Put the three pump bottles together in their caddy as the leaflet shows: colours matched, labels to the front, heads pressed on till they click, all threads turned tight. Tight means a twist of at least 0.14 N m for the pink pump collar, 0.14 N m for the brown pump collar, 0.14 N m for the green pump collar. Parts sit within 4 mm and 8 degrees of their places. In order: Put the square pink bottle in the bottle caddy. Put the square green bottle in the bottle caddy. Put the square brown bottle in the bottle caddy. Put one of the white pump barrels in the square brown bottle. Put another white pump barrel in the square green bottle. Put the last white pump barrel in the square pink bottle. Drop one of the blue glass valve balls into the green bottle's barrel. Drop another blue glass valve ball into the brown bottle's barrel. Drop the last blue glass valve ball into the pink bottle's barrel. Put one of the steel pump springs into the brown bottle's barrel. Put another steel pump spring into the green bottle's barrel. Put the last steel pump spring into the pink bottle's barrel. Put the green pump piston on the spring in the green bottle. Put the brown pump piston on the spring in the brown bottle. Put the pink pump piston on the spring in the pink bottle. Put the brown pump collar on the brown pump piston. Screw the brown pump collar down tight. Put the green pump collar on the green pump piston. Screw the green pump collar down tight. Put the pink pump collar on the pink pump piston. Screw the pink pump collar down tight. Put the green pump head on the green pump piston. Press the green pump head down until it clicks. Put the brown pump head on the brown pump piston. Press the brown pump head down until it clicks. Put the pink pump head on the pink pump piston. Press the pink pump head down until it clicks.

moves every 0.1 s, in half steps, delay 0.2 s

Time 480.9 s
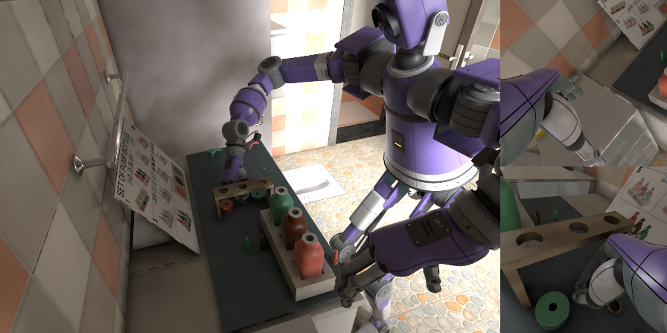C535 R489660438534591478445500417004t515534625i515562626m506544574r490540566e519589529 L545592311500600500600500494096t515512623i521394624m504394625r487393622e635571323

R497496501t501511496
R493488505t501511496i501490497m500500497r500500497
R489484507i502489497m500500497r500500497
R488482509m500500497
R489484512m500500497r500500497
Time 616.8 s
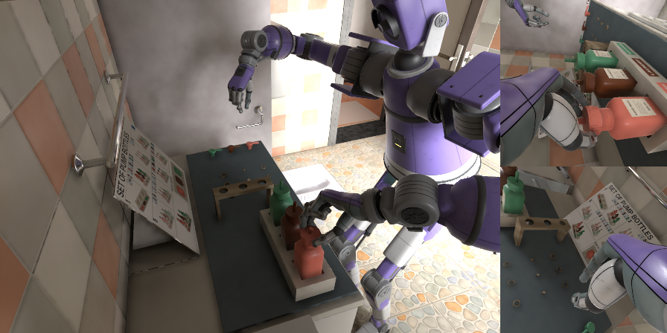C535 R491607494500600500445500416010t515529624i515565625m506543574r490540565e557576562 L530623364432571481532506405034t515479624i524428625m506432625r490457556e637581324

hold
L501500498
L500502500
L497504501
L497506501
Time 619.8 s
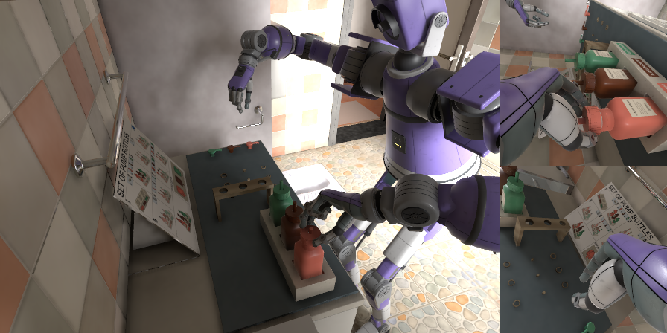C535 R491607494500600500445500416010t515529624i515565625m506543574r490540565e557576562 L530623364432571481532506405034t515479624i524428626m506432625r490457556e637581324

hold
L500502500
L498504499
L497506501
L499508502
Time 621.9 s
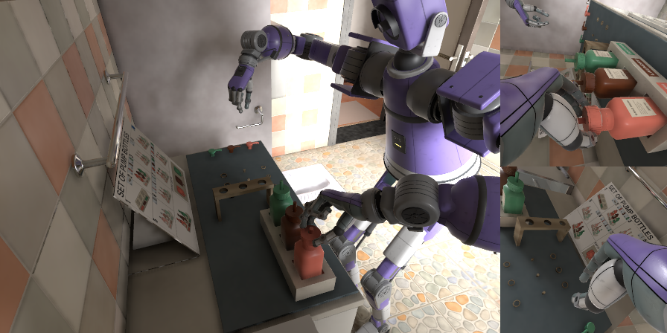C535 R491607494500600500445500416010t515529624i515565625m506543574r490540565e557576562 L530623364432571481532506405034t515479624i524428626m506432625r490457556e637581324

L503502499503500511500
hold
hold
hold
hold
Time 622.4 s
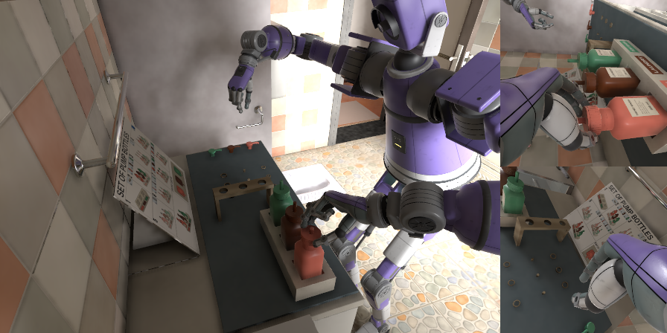C535 R491607494500600500445500416010t515529624i515565625m506543574r490540565e557576562 L530623364426565483531510406034t515479624i524428626m506432625r490457556e640580324

hold
L498504499
L498508499
L499512502
L501510503
hold
L501502498
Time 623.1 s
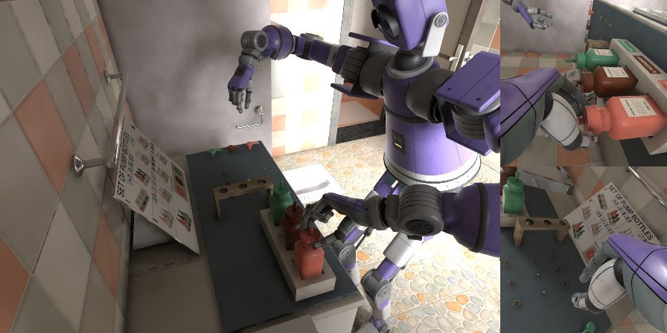C535 R491607494500600500445500416010t515529624i515565625m506543574r490540565e557576562 L530625364426565483531510405034t515479624i524428626m506432625r490457556e640581324

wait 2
L500502500
Lt501488498i499510498m500502500
Lt501500500i500501500m500501500
Lt500501500i500499500m500499500
Lt500501500i499499500m500498500
Lt500502500i499498500m500497500
Lt500502500i500498500m500496500
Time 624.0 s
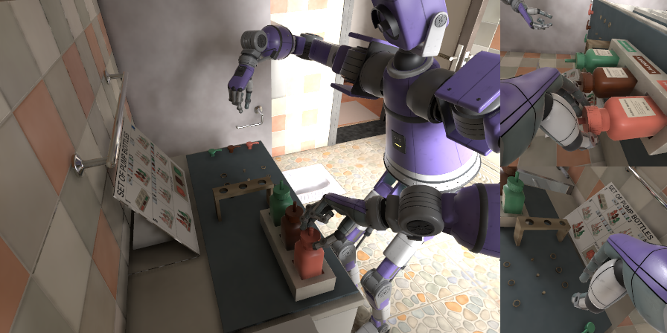C535 R491607494500600500445500416010t515529624i515565625m506543574r490540565e557576562 L530625364426565483531510405036t515481625i524427626m506432625r490457556e640581324

Lt500507500i500492500m501487501r500501504
Lm501485500r500501505
L499500502501494498500i500496500m500491500r500501505
L498498503502480492500m500498500r500501505
L498498503505470487500m500502500r500501505
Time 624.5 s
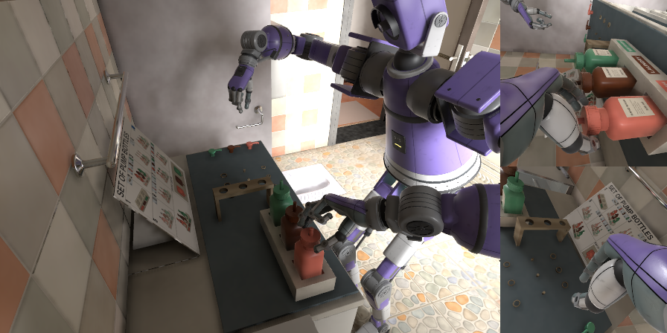C535 R491607494500600500445500416010t515529624i515565625m506543574r490540565e557576562 L530625364426565482532510406055t514487625i524418626m507417625r490458560e640581324

L496496502506468485500
L496498502506466485500
L495498501510454483500r500500501
L492496502518436478500
L490494501524422475500
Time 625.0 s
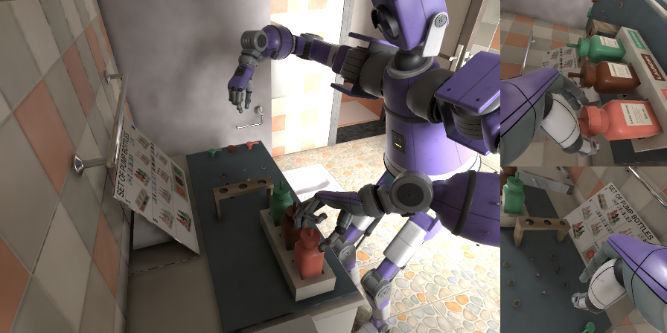C535 R491606494500600500445500416010t515529624i515565625m506543574r490540565e557576562 L530625364442575467558509419056t514489625i524418626m506418625r490460565e636584324

L490494501530416476500
L491494499535414479500
L492496498537416484500
L495498497538416490500
L498500496537418496500e447518516
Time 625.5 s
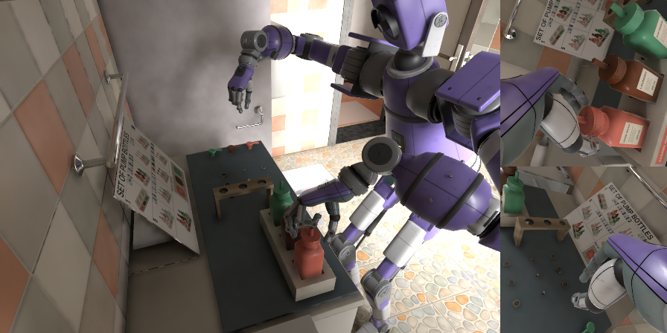C535 R491607494500600500445500416010t515529624i515565625m506543574r490540565e557576562 L529625364487593465598506480055t514489625i524418626m506418625r490460566e616594325

L499500495538416502500
L500500493537416508500
L500500496527436509500
L501500498513470505500
hold
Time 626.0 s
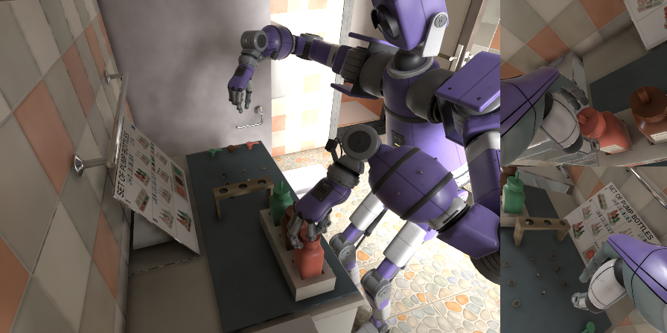C535 R491607494500600500445500416010t515529624i515565625m506543574r490540565e557576562 L529625363501600497584501554055t514489625i524418626m506418625r490460566e603600329

L500500500500500500500
hold
Lt501495500i500505500m500505500
hold
Lt500495500i500505500m500505500
Lt500496500i500506500m500505500
L500500500500502500500t500496500i500507500m500505500
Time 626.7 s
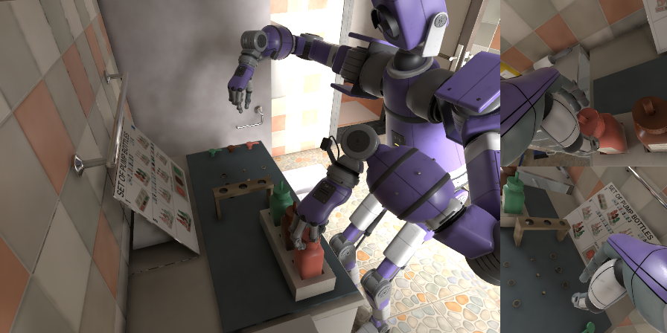C535 R491607494500600500445500416010t515529624i515565625m506543574r490540565e557576562 L529625363500600500580500560048t515485625i524422626m506422625r490460566e602602330

Lt500496500i500507500m500505500
Lt500501500i500502499m500505500
Lt500499500i500503499m500501500
L500502500500526500500t500490499i499506499m500502499r500500499
L500502500501568498500t501482497i499509499m500505498r500500497
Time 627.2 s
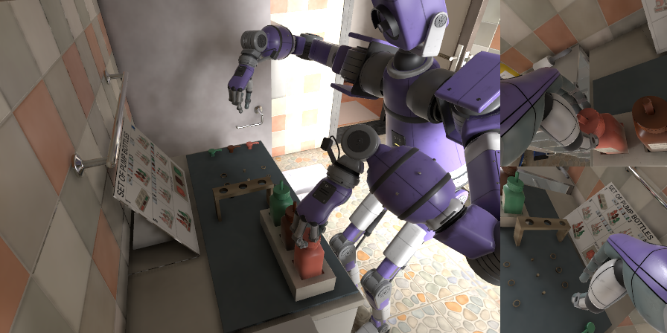C535 R491607494500600500445500416010t515529624i515565625m506543574r490540565e557576562 L529624363500600500580500560039t515482625i524429626m506428625r490460566e602602330

L502502501501596498500t501479496i499510498m500507498
L503502499500610500500t502479495i499512497m500509497r500500497
L501502498502610501500r500500497
L501502498502610501500t501480495r500500497
L498500499502610501500r500500497
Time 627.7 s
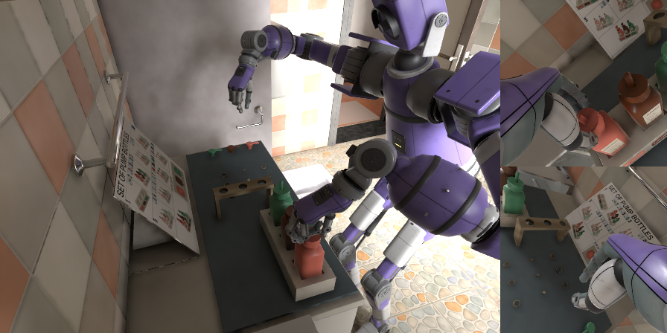C535 R491606494500600500445500416010t515529624i515565625m506543574r490540565e557576562 L530625364501600499600499502036t515480625i524430626m507429625r490459563e615597326

L498502499502610501500
L500502500503612499500r500499497
L500500500501612498500
L500502500500612500500e406498526
L498502499500612500500i498512497r500499499
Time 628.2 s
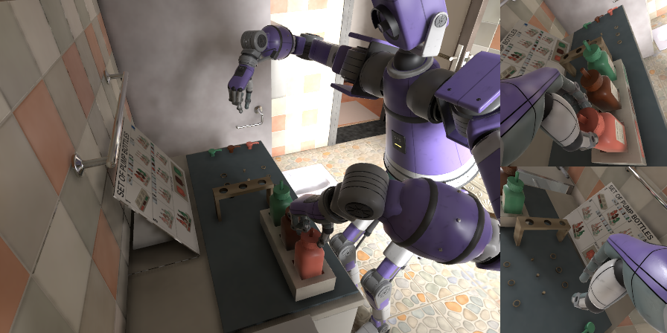C535 R491607494500600500445500416010t515529624i515565625m506543574r490540565e557576562 L529625364500600500554500416036t515480624i525430626m507429625r490459558e609597327

L500502500498614499500e404466530
L499502502497612498500e416440525
L498500499498592499500e435438520
L499500497498550499500
hold
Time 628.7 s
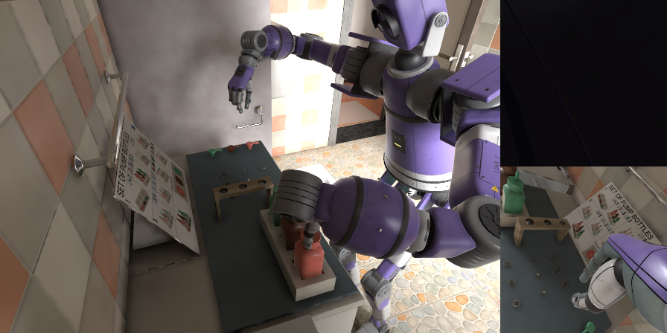C535 R491607494500600500445500416010t515529624i515565625m506543574r490540565e557575562 L529625364500600501456500410036t515480624i524430626m507429625r490458556e585591334

hold
hold
hold
hold
Lt501490498i499506499m500504499
Lt501500500i500501500m500501500e502490497
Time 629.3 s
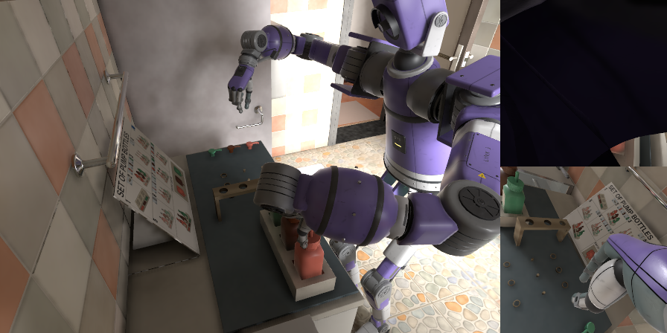C535 R491607494500600500445500416010t515529624i515565625m506543574r490540565e557575562 L529625364500600500438500422036t515480624i524430626m507429625r490458556e581587335

Lt500501500i500499500m500499500
L500500500500492500500t500501500i500498500m500498500
L500502500500454500500t500501500i500498500m500498500
L500502500500414500500t500502500i500497500m500497500
L501500498500394500500t500505500i500493500m500494500r500501504e587502458
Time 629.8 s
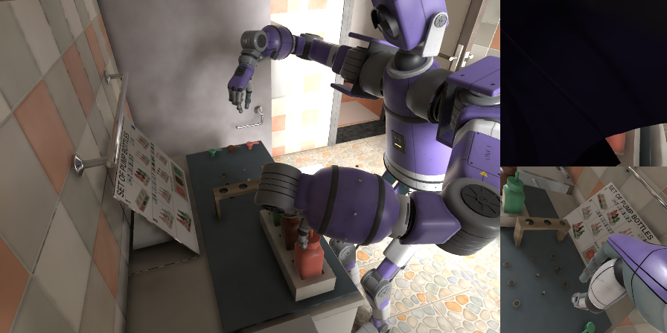C535 R491607494500600500445500416010t515529624i515565625m506543574r490540565e557576562 L529625364500600500439500420040t515483624i525428626m507427625r490458556e582586335

L501498498500390500500t500503500i499494500r500501505
L500498500502388501500t500501500r500501505
L500500500501390503500r500501505
L500498500501392503500r500501504e588480480
L502498501501396503500r500501503
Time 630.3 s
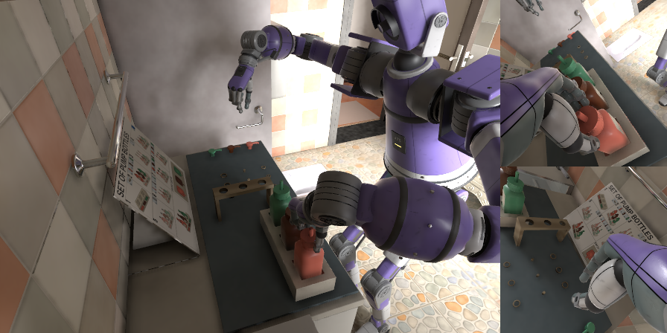C535 R491607494500600500445500416010t515529624i515565625m506543574r490540565e557576562 L529625363501600499536499407051t515486624i524421626m507421625r490459562e603586326

L502498501501400503500
L501500503502400501500r500500501
L499500502502400501500
L499500502501398503500e481520505
L500500500499394502500
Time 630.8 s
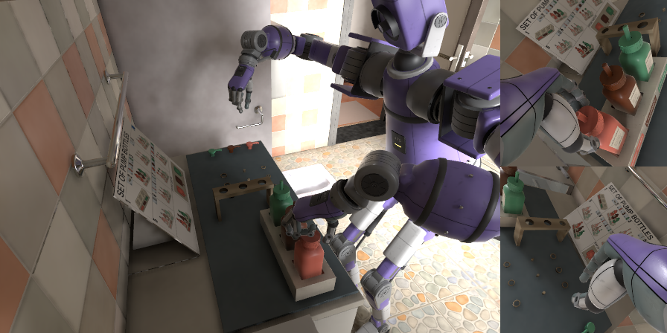C535 R491606494500600500445500416010t515529624i515565625m506543574r490540565e557576562 L530625364501600500597499474050t515486624i524420626m507421625r490460566e618583323

L498500499500392500500
L497498501499412502500
L499498502497456501500
L502500501498488499500
hold
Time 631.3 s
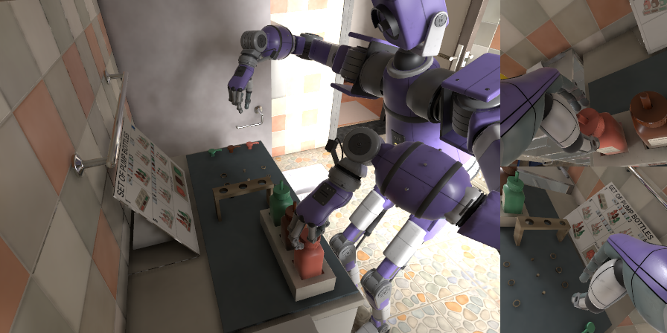C535 R491607494500600500445500416010t515529624i515565625m506543574r490540565e557575562 L529625364499600500583501556050t515486624i524420626m507421625r490460566e606588325

hold
hold
Lt500497500i500503499m500503500
Lt500495500i500506499m500505500
Lt500495500i500505500
Lt500496500i500504500m500505500
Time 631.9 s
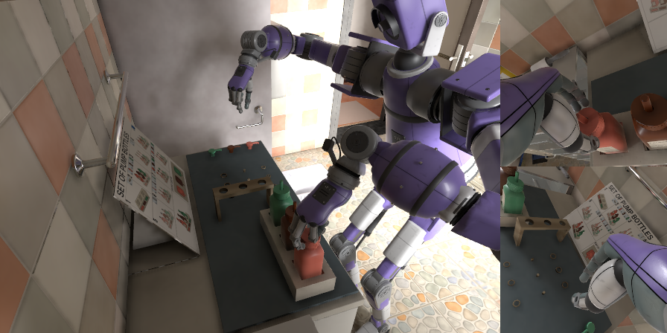C535 R491607494500600500445500416010t515529624i515565625m506543574r490540565e557575562 L529625364500600500582500557049t515485624i524421626m507421625r490460566e604589326

L500500500500502500500t500496500i500504500m500505500
Lt500501500i500505500m500505500
Lt500496500i500501500m500501500
L500500500500508500500t501488498i499503499m499503499r500500498
L500502500501544498500t501479496i499506499m499506498r500500497
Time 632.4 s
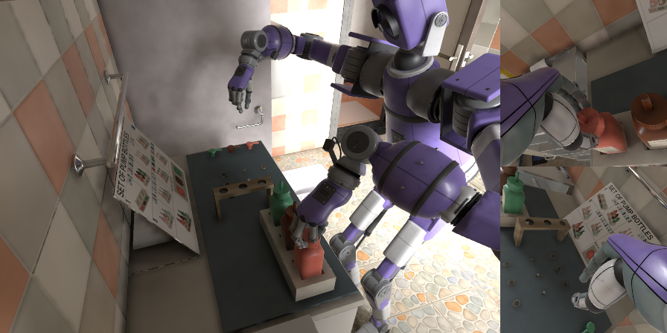C535 R491607494500600500445500416010t515529624i515565625m506543574r490540565e557575562 L529625364500600500582500557039t515483625i524428626m507429625r490460566e605589326

L500502500501584498500t501479495i499509498m500509497r500500497
L501502498500602500500t501479495i499511498m500510497r500500497e574474485
L501502498502602501500i499512498m500511497r500500497
L500500500502598501500t500480495r500500497
L498500499502596501500r500500497
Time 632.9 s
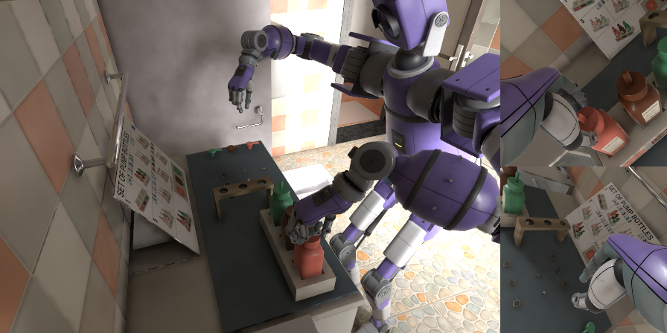C535 R491606493500600500445500416010t515529624i515565625m506543574r490540565e557575562 L530625364501600499600499500036t516479624i524428625m506428625r490460562e615586323

L499502497502596501500
L500502500502602501500m500510497r500499498
L500502500500606500500
L498502499501610498500
L498502499499610497500r500499499e407508525
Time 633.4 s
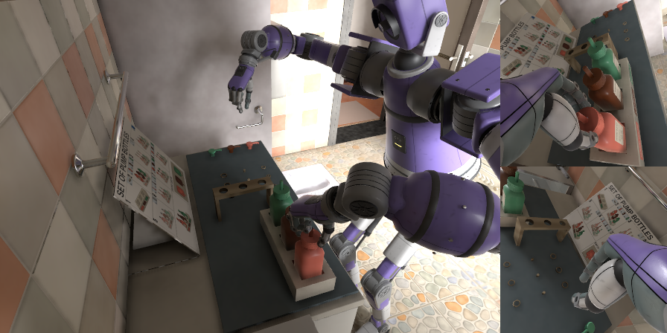C535 R491606494500600500445500416010t515529624i515565625m506543574r490540565e557575562 L530625364499600500561500421036t516479624i524428626m506429625r490459558e614586324

L500502500498612499500
L500502500498614499500
L500502500498610499500r499499499e408478539
L500500500498590499500e432462530
L499500497498550499500
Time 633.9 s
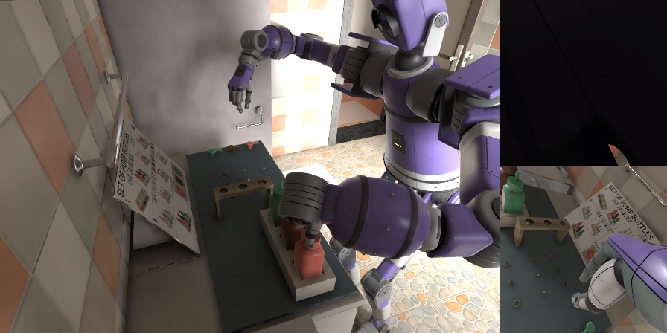C535 R491607494500600500445500416010t515529624i515565625m506543574r490540565e557576562 L529626364499600501465501406036t516479624i524428626m506429625r490458557e590588331

L499500497
hold
hold
hold
Lt500483496i499509498m500508497
Lt500494499i500503499m500503499e501488498
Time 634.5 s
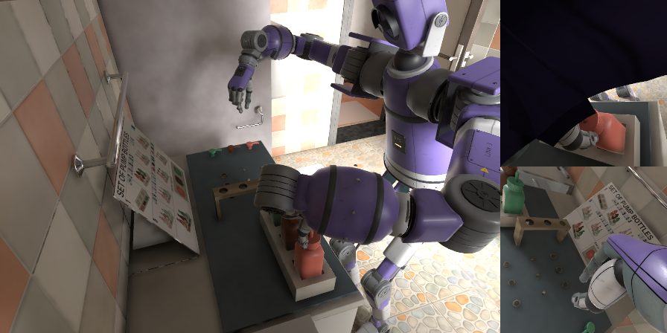C535 R491606494500600500445500416010t515529624i515565625m506543574r490540565e557576562 L529626364500600501438501422036t516479624i524428626m506429625r489457556e581584335

Lt500501500i500499500m500499500
L500500500498492499500t500501500i500499500m500499500e507488495
L500502500500456500500t500501500i500498500m500498500e533494480
L500500500499416502500t500502500i500498500m500498500
L503500499500394500500t500505500i500495500m500495500r500500501
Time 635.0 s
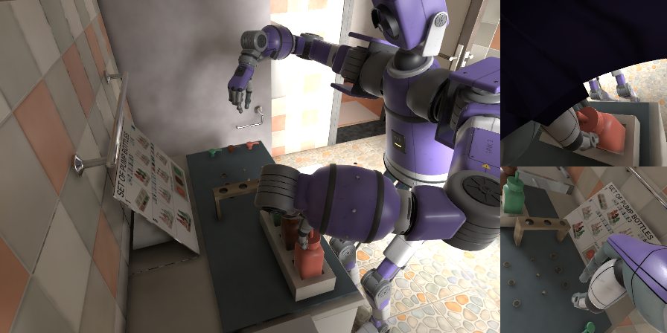C535 R491607494500600500445500416010t515529624i515565625m506543574r490540565e557575562 L529626364500600500442500418040t515481624i524426626m506427625r489457556e582582334

L501500498500390500500t500505500i500495500m500494500r500501505
L500500500502392501500t500503500m500496500r501503506
L500498500502394501500r501502507
L500498500501392503500r500501505
L502500501501392503500
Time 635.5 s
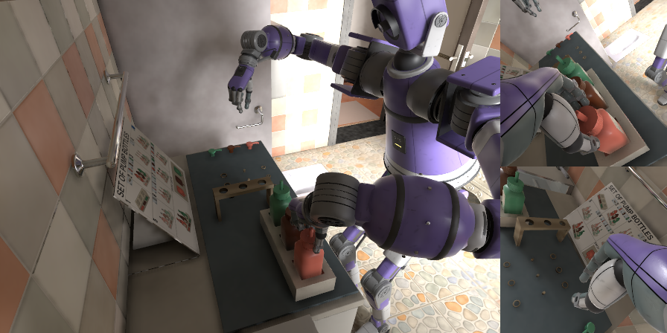C535 R491606494500600500445500416010t515529624i515565625m506543574r490540565e557576562 L529626363501600499524499403051t515486624i524421626m506420625r490459560e603582325

L502500501501400503500r500500502e555482493
L499498502501404503500
L499498502502404501500t500499500e509508501
L499500502502404501500
L499500502499398502500
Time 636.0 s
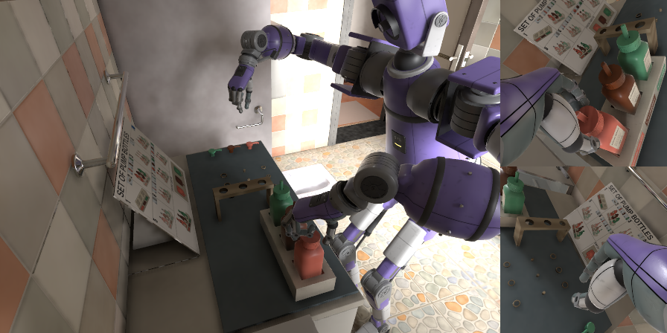C535 R491606494500600500445500416010t515529624i515565625m506543574r490540565e557575562 L529626363501600499596499471051t515486624i524420626m506420625r490460566e619579322

L499498502499396502500
L500498500499412502500
L498498499499452502500
L500500500498486499500
hold
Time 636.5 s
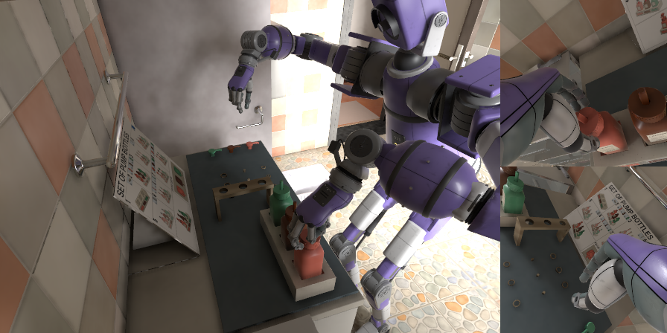C535 R491607494500600500445500416010t515529624i515565625m506543574r490540565e557575562 L529626364499600500585501552051t515486625i524420626m506420625r490460566e608584324

hold
Lt500495500i500505500m500505500
hold
L500500500500502500500t500495500i500506500m500505500
Lt500496500i500506500m500505500
Lt500496500i500506500m500505500
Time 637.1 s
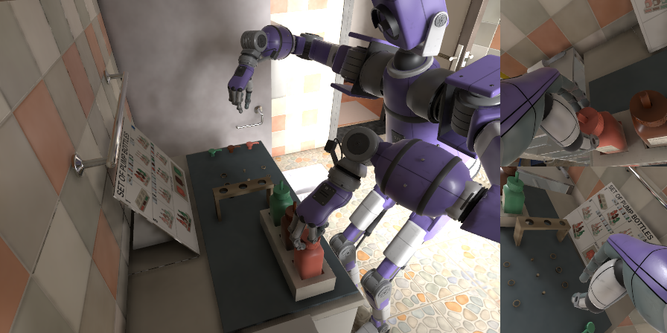C535 R491607494500600500445500416010t515529624i515565625m506543574r490540565e557575562 L529626364500600500584500554043t515482625i524424626m506424625r490460566e606584325

Lt500501500i499500500m500505500
L500500500500502500500t500495499i499503499m500502499
L500500500500508500500t501486497i499506498m500504498r500500498
L500502500501544498500t501478495i499510498m500507497r500500497
L500502500501582498500t501479495i499510498m500509497r500500497
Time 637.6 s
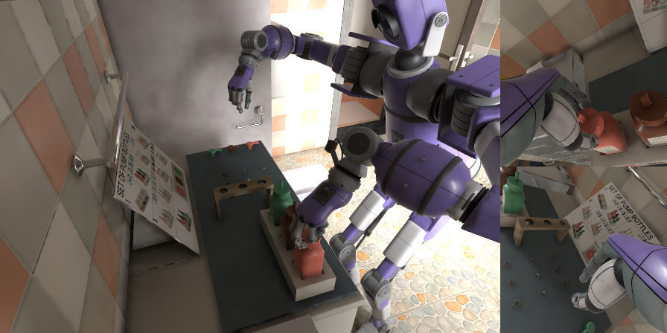C535 R491607494500600500445500416010t515529624i515565625m506543574r490540565e557575562 L529626364500600500585500553039t515482625i524428626m506429626r490460566e606584325

L501500498500598500500i499511498r500500497
L501500498502600501500r500500497
L500500500502598501500r500500497
L500500500502596501500r500500497
L499500497502598501500
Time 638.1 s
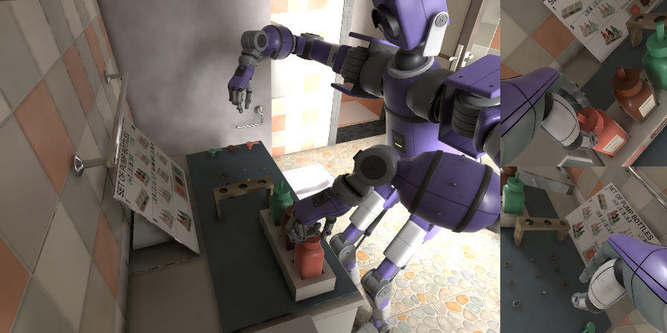C535 R491606494500600500445500416010t515529624i515565625m506543574r490540565e557575562 L530626364501600500599499488036t516480624i524429625m506429625r490460561e618582323

L498500499502600501500r500499497e453506505
L500502500500604500500
L500500500500608500500
L500500500500608500500r500499499
L500502500498610499500e403504532
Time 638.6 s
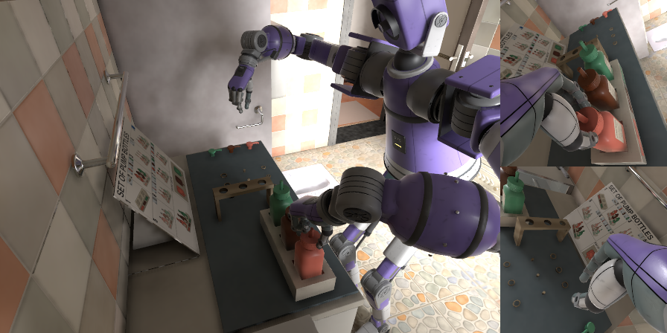C535 R491607494500600500445500416010t515529624i515565625m506543574r490540565e557576562 L529626364500600500551500414036t516479624i524428625m506429625r490459557e610583324

L500502500498608499500
L500500500498608499500e409492542
L500500500498590499500e429482535
L498500499497546498500
hold
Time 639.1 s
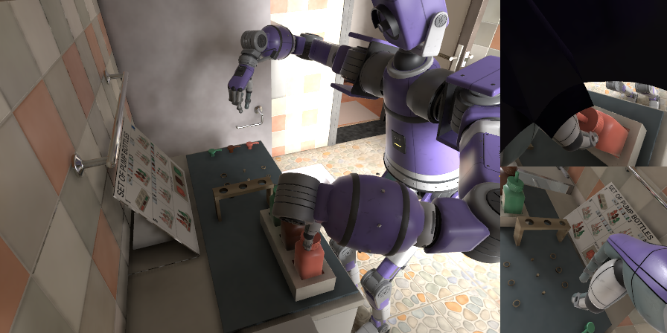C535 R491606494500600500445500416010t515529624i515565625m506543574r490540565e557576562 L530626364499600502464501407036t516479624i524428625m506429625r490458556e586585332

L501500498497502501500
hold
hold
Lt500482496i498510498m500508498r500499500
Lt500492499i499505499m500504499e501490498
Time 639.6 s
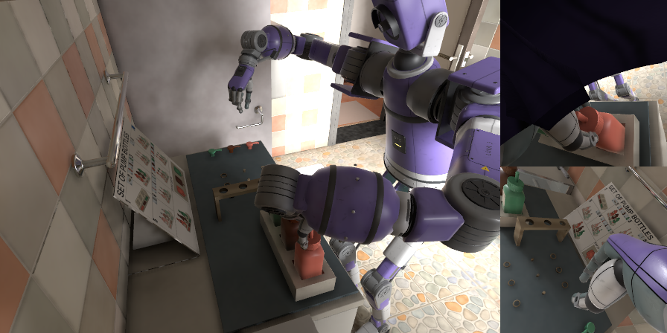C535 R491606494500600500445500416010t515529624i515565625m506543574r490540565e557576562 L530626364500600500438500422036t516479624i524428625m506429625r490458556e582583334

Lt500501500i501500500m500499500r500501500
L500500500500492500500i500499500r500501500e505488496
L500500500500456500500t500501500i500498500m500498500e530492480
L498500499500418500500t500502500i500498500m500498500
L501502498500398500500t500504500i500496500m500496500
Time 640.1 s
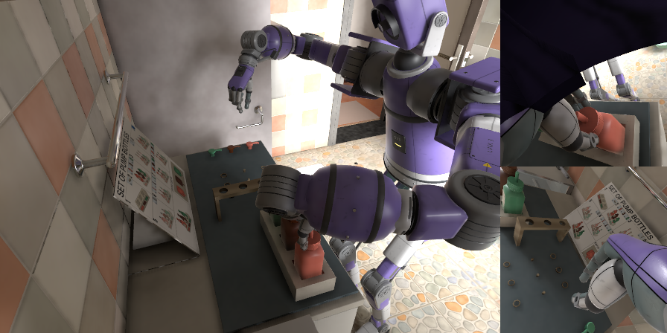C535 R491606494500600500445500416010t515529624i515565625m506543574r490540565e557575562 L529626364500600500443500418040t515482624i525427625m506427625r490458556e582581334

L501500498500392500500t500504500i500494500m500494500r500501504
L502498501502392501500i499496500m500496500r500501505
L502498501502392501500r500500507
L500500500501392503500r500501506
L500500500501394503500
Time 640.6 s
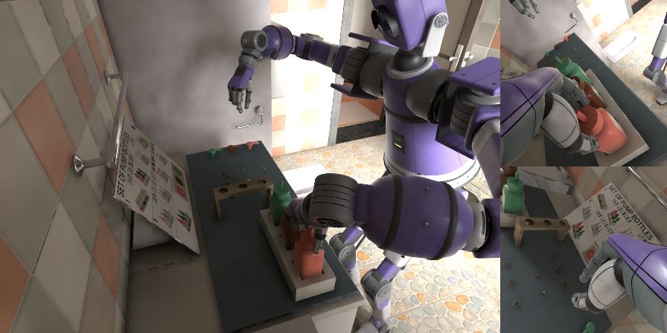C535 R491607494500600500445500416010t515529624i515565625m506543574r490540565e557576562 L529626363501600499531499405050t515486624i524421625m506421625r490459560e602581325

L501498503502402501500
L501498503502406501500r500500501e532484497
L501500503501410503500
L500498500501408503500e494520503
L500500500500404500500
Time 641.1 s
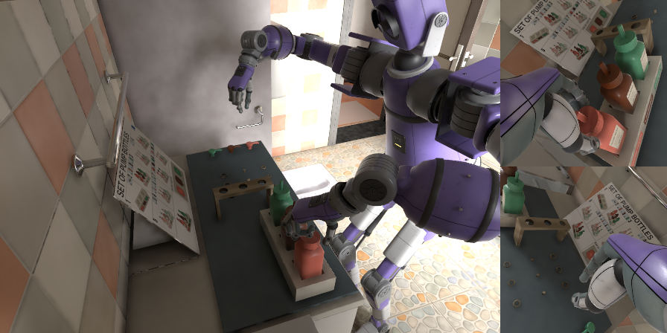C535 R491606494500600500445500416010t515529624i515565625m506543574r490540565e557576562 L530626363501600500592499460050t515486624i524421625m506421625r490460565e618579322

L498500499500398500500
L497498501499414502500
L499500502499454502500
hold
hold
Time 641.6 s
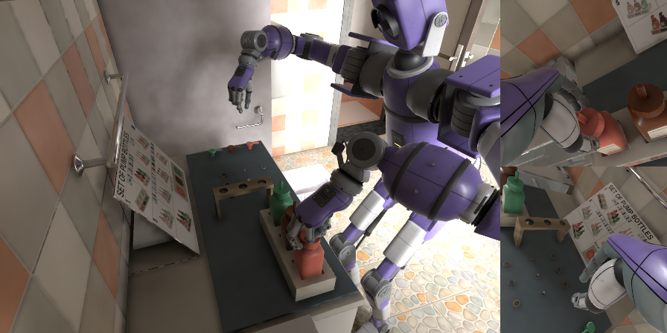C535 R491607494500600500445500416010t515529624i515565625m506543574r490540565e557575562 L529626363500600501591500542050t515486624i524421625m506421625r490460566e610583324

hold
hold
Lt500498500i500502500m500502500
Lt500495500i500505500m500505500
Li500505500m500505500
Lt500495500i500505500m500505500
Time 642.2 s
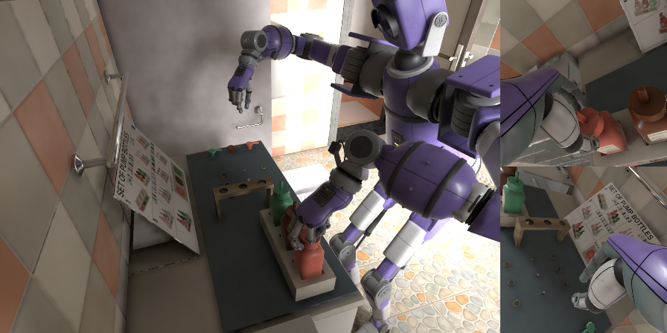C535 R491607494500600500445500416010t515529624i515565625m506543574r490540565e557575562 L529626364500600500588500547050t515486624i524421625m506421625r490460566e608584324

Lt500496500i500505500m500505500
L500500500500502500500t500501500i500505500m500505500
Lt500499500i500501500m500501500
L500500500500508500500t500490498i500503499m500502499r500500499
L500502500501542498500t501481496i499506498m500505498r500500497
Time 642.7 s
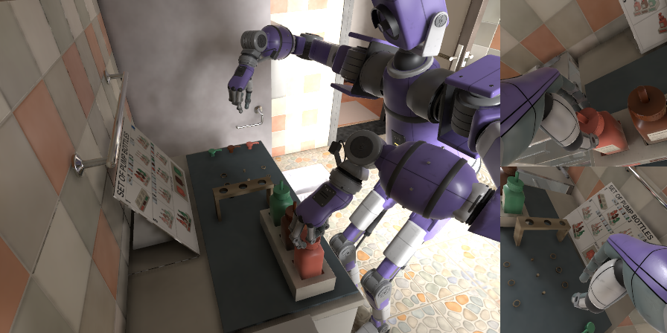C535 R491607494500600500445500416010t515529624i515565625m506543574r490540565e557575562 L529626364500600500589500547039t515483625i524429626m506429626r490460566e608584324

L500502500501580498500t501478495i499510498m500508497e556484491
L503500499500596500500t501480496i499510498m500509497r500500497
L501500498499598502500i499511498m500510497r500500497
L498500499502594501500
L498500499502594501500r500500497
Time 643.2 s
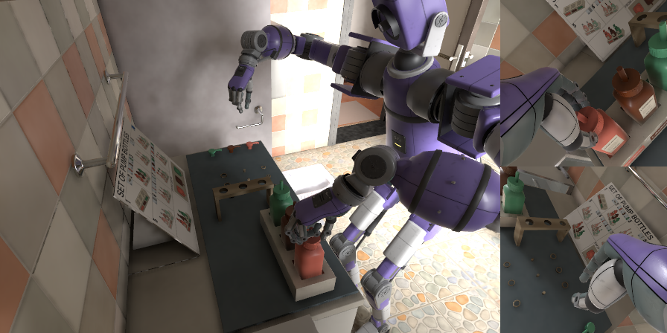C535 R491607494500600500445500416010t515529624i515565625m506543574r490540565e557576562 L530626364501600500600499500036t516479624i524428625m506428625r490460563e617581323

L500500500502596501500
L500500500500602500500t501480495r500499497e448506507
L498500499500604500500
L498500499500608500500
L500500500500606500500r500499499
